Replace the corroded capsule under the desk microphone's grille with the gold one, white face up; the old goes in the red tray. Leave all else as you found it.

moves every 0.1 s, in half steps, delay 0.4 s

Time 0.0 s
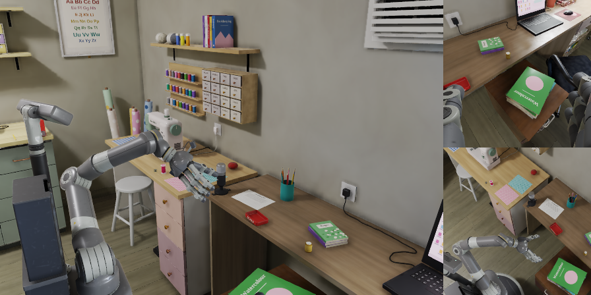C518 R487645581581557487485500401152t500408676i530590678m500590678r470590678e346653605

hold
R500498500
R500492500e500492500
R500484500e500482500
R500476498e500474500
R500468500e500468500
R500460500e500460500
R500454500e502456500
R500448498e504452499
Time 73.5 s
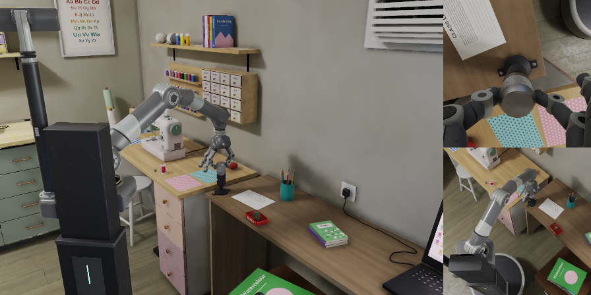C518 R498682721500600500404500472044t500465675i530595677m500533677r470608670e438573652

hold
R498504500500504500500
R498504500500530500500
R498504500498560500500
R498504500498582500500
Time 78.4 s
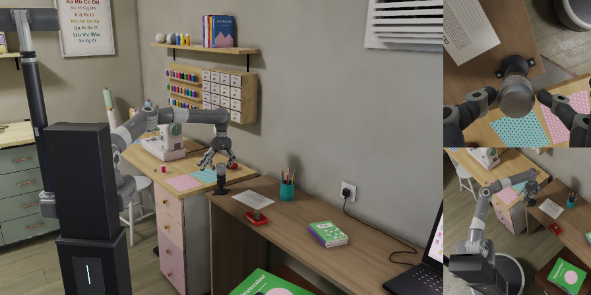C518 R498683721497600499403497477061t500456676i530611668m500540678r470618663e409605684

R500500498500398500500i500501499r500505496e503474490
R500500500500400500500
R500500500500400500500r500502498
R500498500500400500500
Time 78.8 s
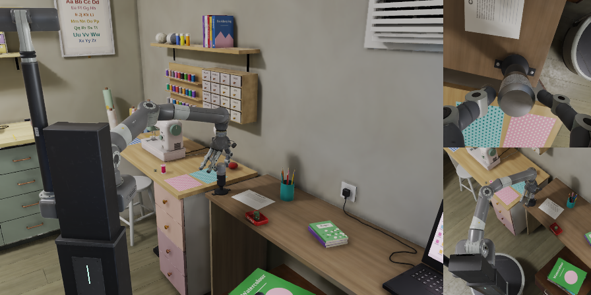C518 R498683721498600498438497422061t500456676i530624658m500541678r470622660e411599682

R500500500500400500500
R500500500500400500500
R500498500500398500500
R500498500500398500500e508476485
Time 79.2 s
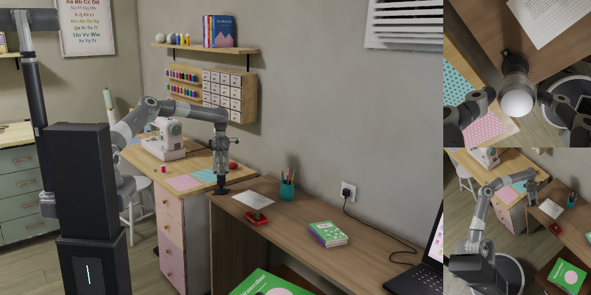C518 R498683721500600497511497401061t500456676i530624657m500541678r470625656e412592679

R500500500500400500500
R500500500500400500500
R500498500500400500500
R500498500500400500500
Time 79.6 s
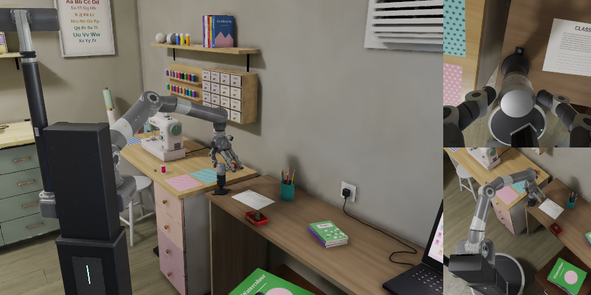C518 R498683721502600498571497429061t500456676i530624657m500541678r470625657e415585675

R498500500500400500500
R500500498500400500500
R500498500500400502500
R500500500500400502500
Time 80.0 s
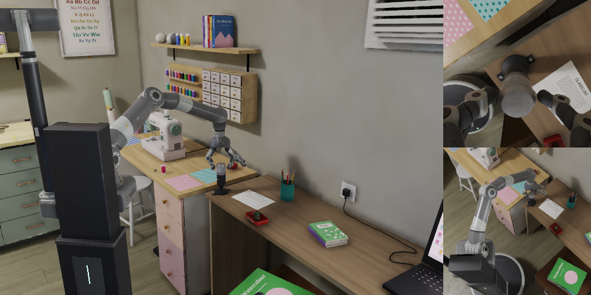C518 R498683721503600500600497509061t500456676i530624657m500541678r470625657e418580671

R500500502502400500500
R500500500502400500500
R500500500500400500500e523498483
R500500500500400500500
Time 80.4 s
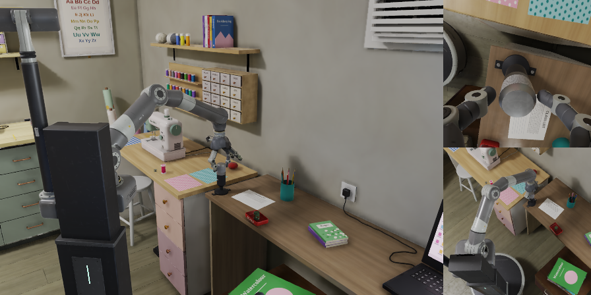C518 R498683721502600502564497576061t500456676i530624657m500541678r470625657e423576666

R498500500500400500500
R500498498500398500500
R500500498500398500500
R500500500500400500500
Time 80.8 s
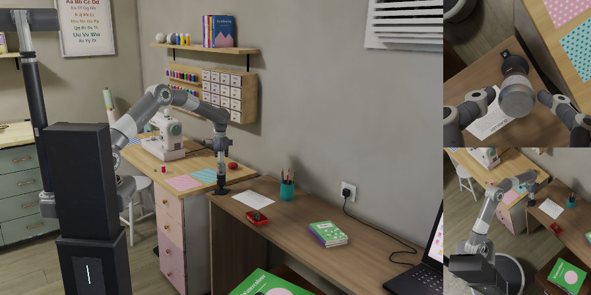C518 R498683722500600503502497600061t500456676i530624657m500541678r470625657e429574661

R500500500500400500500
R500500500500400500500
R500500500500410500500
R500500500500422500500t500501500m500499500
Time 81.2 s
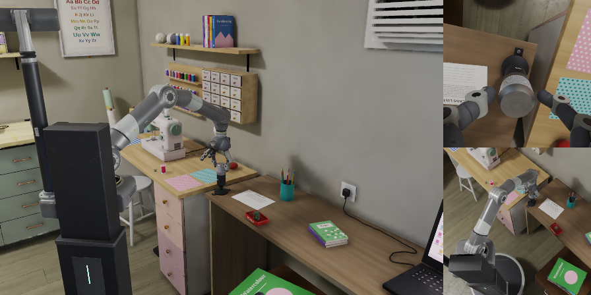C518 R498683722498600502431497572061t500456676i530624657m500541678r470625657e435574656

R500500500500448500500t500510500m500490500
R500500500500476500500t500512500m500489500
Rt500511500m500490500
Rt500503499i500499501m500495499r500498502
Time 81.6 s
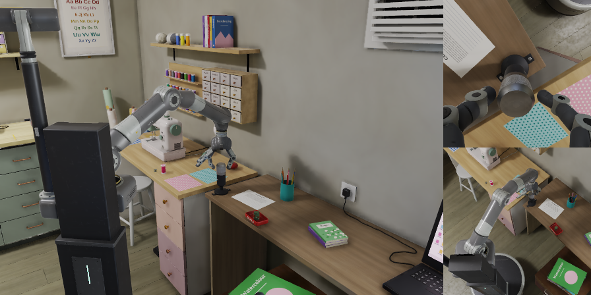C518 R498683721497600500400497497061t500456676i530624657m500541678r470625657e439575653

Rt500511497i500494505m500481494r500494505
Rt500520493i500493506m500468488r500493506
Rt500523493i500492506m500466487r500493506
Rt500525492i500492506m500465486r500492506
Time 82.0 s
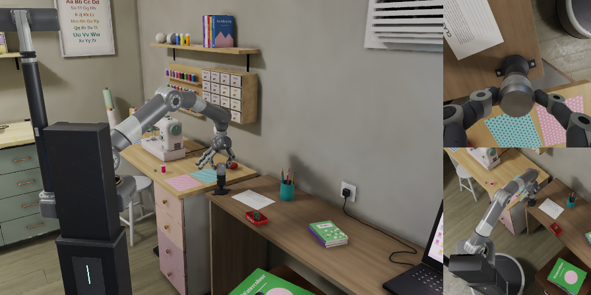C518 R498683721497600499404497472047t500463676i530624657m500534678r470625657e440576652

Ri500492506r500492506
Ri500492505m500465487r500492506
Ri500492505r500492505
R498500500500520500500i500492505
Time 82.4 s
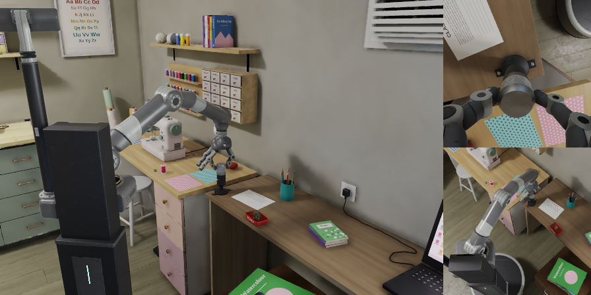C518 R498683721497600499404497472045t500464675i530619662m500532677r470619662e440576652

R498500500500550500500i500492505r500497502
R498500500500576500500i500492505r500495503e482496515
R498500500500594500500
R498500500500600500500r500498501
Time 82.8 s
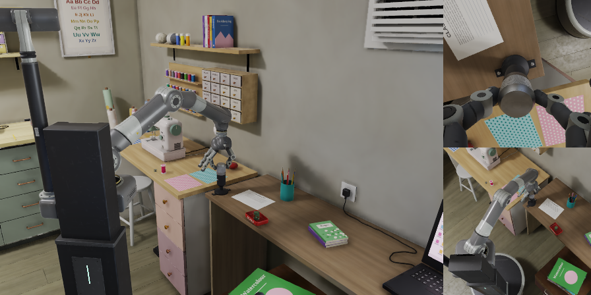C518 R498683721497600499404497472044t500464675i530608669m500532677r470609669e440576652

R498500500500602500500i500499500r500499500
R500500500500602502500r500499500
R500500500500602502500r500497501
R498500500500602500500i500498501r500496502
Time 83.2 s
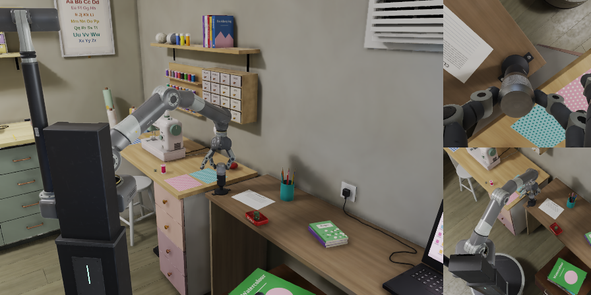C518 R498683721497600501403497525044t500464675i530599675m500532677r470603673e437575655

R500498500500600500500
R500498500500600500500i500497501r500496502
R500500500498602500500
R500500500498602500500
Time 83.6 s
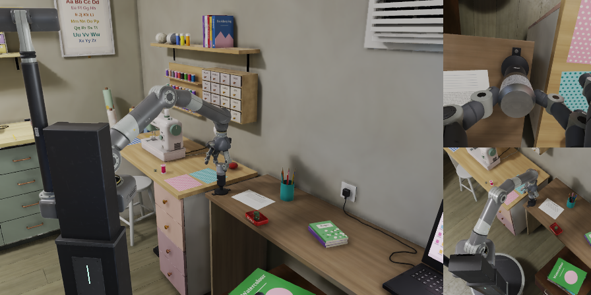C518 R498683722498600503441497580044t500464675i530598675m500532677r470601674e433574658

R500500500500600500500e468510526
R498500498500600498500
R498498498500602500500
R500498500500602500500
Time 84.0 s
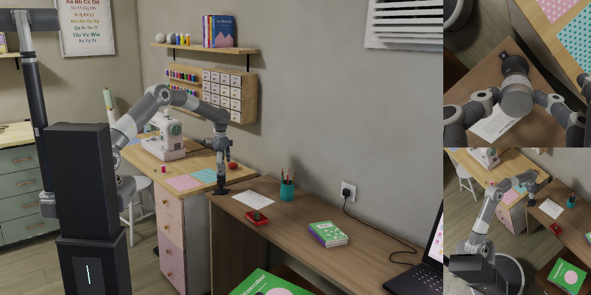C518 R498683722500600503514497599044t500464675i530595676m500532677r470597676e427575662

R500500500500600500500
R500498498498600500500
R500500498500602500500
R498500498500602500500
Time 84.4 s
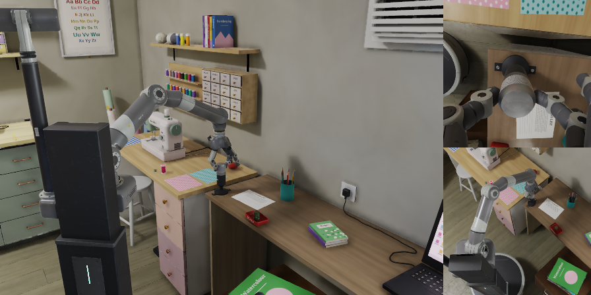C518 R498683722502600502585497552044t500465675i530595676m500532677r470596676e421577668

R498498498500600500500
R498500498500600500500e485532522
R498498498500602500500
R498498498500602500500
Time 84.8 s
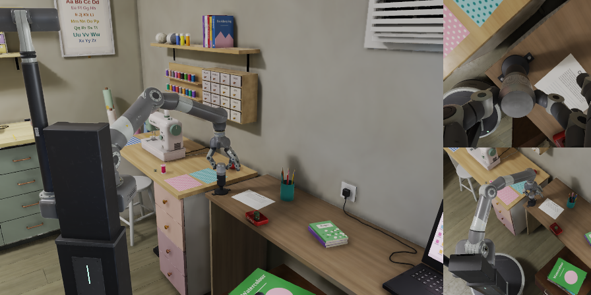C518 R498683722503600499599497487044t500465675i530595676m500532677r470596676e416582673

R498500498500600502500
R498498498500600502500
R498498498500602500500
R498498498500602500500
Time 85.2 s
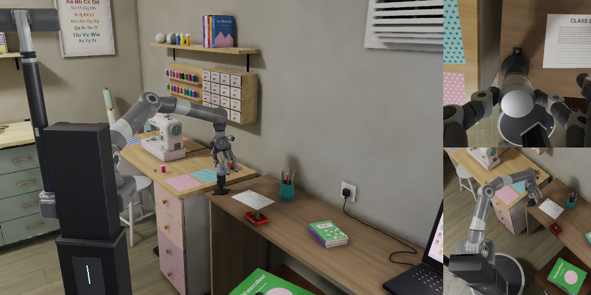C518 R498683722502600497553497416044t500465675i530595676m500532677r470596676e413589677

R498498498500602500500e490532513
R498498500500600500500
R498498500500600500500
R498498500500592500500
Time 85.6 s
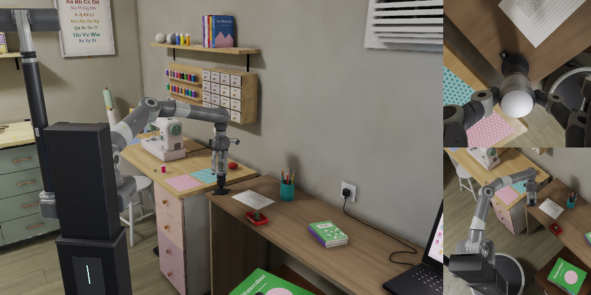C518 R498683721499600497479497402044t500465675i530595676m500532677r470596676e412595680

R498498500500578500500t500522494m500467488r500499500
R498498500500552500500t500510498m500485496
R498498500500524500500t500499500m500500501r500501500
Rt500499500m500502500r500501500
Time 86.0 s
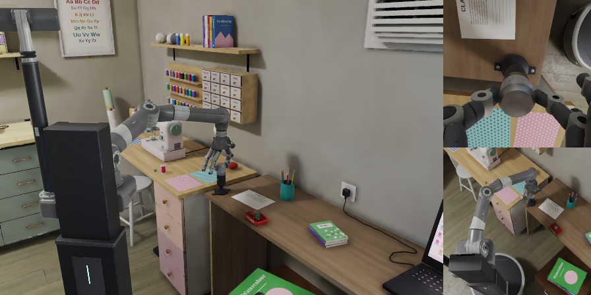C518 R498683721497600498416497445044t500465675i530595676m500532677r470596676e410602683

Rt500498500m500503500
Rt500497499m500504499
Rt500494500i500511494m500507500r500511494
Rt500493500i500519489r500517490
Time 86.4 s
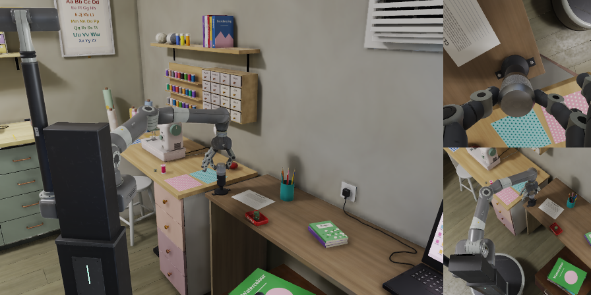C518 R498683721497600499401497484046t500463676i530595676m500533678r470595676e409605684

R500500500500486500500t500497500i500520488r500520487
R500502498500458500500t500499500i500518488r500515489
R500500498500430500500i500512491r500512491e503488496
R500500500500412500500i500508494r500508494
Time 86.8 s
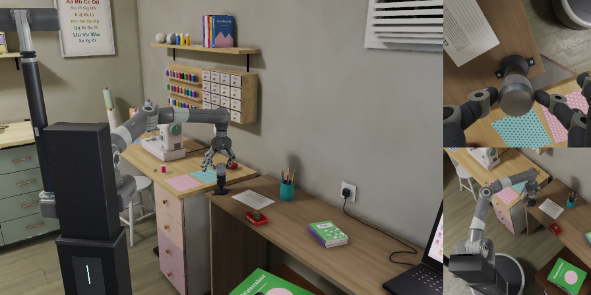C518 R498683722497600499401497484053t500460675i530595676m500536678r470596676e409605684

R500500500500402500500i500504496r500505496
R500498500500400500500i500502498
R500500498500400500500
R500500500500398500500
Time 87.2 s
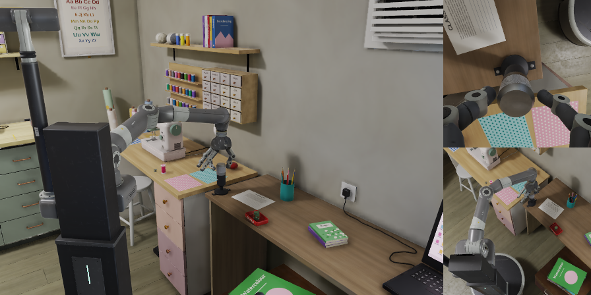C518 R498683721497600498411497455062t500456676i530620661m500541678r470620661e410603683

R500498500500398500500i500503497
R500498500500400500500i500503497
R500500498500400500500i500503497
R500500500500400500500i500503497e508474487
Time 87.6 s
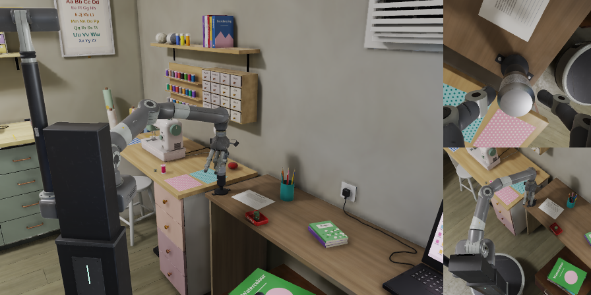C518 R498683721499600497466497406062t500456676i530620661m500541678r470624657e411596681

R500498500500400500500i500503497
R500500500500400500500i500506494
R500498500500400500500
R500498500500400500500
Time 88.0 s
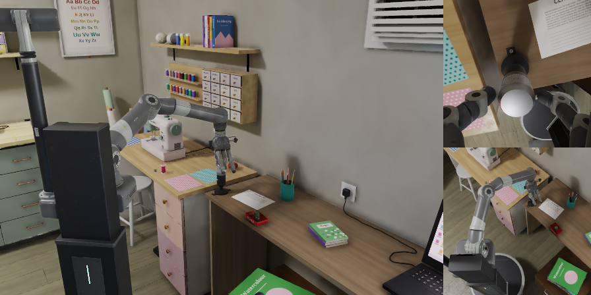C518 R498683721501600497542497410062t500456676i530619662m500541678r470624657e413589678

R500500500500400500500
R500500500500400502500
R500498500500400502500e521482481
R500500500500400500500
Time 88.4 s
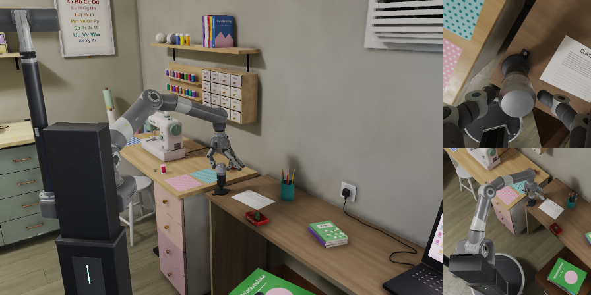C518 R498683721503600499590497456062t500456676i530618663m500541678r470624657e415583674

R498500500500400500500
R500500500500398500500
R502500500500400500500
R500498500500400500500
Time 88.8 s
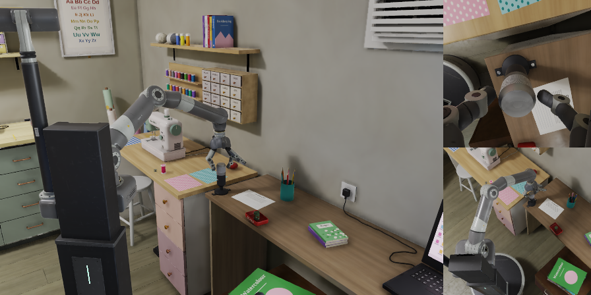C518 R498683721502600501591497541062t500456676i530619662m500541678r470624657e420578669

R498498500500400500500
R500500500500400502500
R500500500500400502500
R500500498500400500500
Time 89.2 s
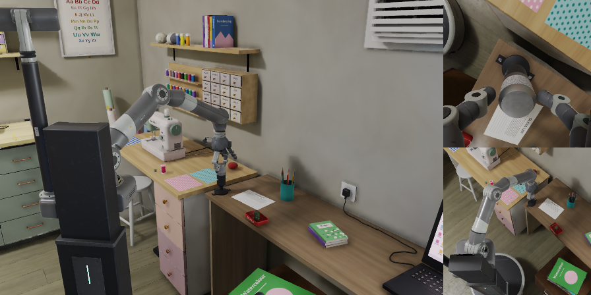C518 R498683722502600502545497589062t500456676i530619662m500541678r470624657e426575664

R500498500502398500500e518504486
R500500500500398500500
R500502500500400500500
R500500500500400500500
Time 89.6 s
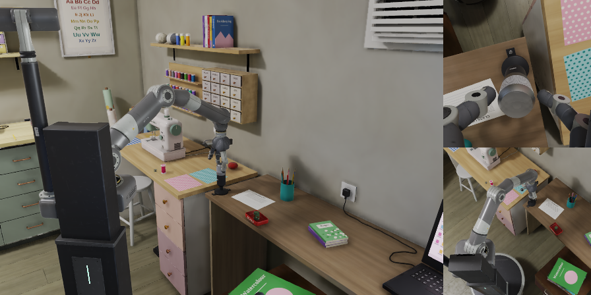C518 R498683722499600502461497592062t500456676i530619662m500541678r470624657e432574659

R500498498500406500500
R500500500500418500500
R500502500500438500500t500507500m500493500
R500500500500468500500t500512500m500488500
